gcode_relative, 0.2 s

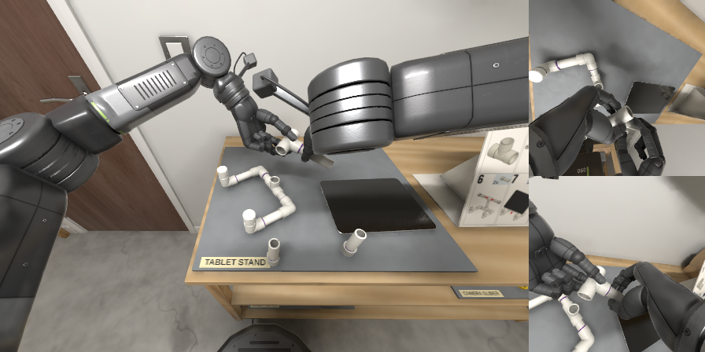R 479 -98 172, 30 12 -95, 82 -53 19, 15, tips 15 32 124, 23 63 125, 6 63 124, -10 43 56, -22 41 51. L 506 -57 180, -49 -85 -21, -22 -11 97, 17, tips 15 -30 124, 24 -61 125, 6 -63 126, -9 -41 57, -21 -40 52. Base. Head 0 35. Camera 169 0 409, 71 0 -71, 0 -100 0

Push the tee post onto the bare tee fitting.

T1 G91 G1 X0.0 Y0.0 Z0.0 A0.0 B0.0 C0.0 S17.0
T1 M100 (thumb) -0.8 -7.8 1.8
T1 M100 (index) 0.5 3.6 1.0
T1 M100 (middle) 0.7 4.7 1.2
T2 G91 G1 X0.0 Y0.0 Z0.0 A0.0 B0.0 C0.0 S2.1
T2 M100 (ring) -0.9 -0.7 -0.7
T2 M100 (little) -0.4 -1.0 -1.0
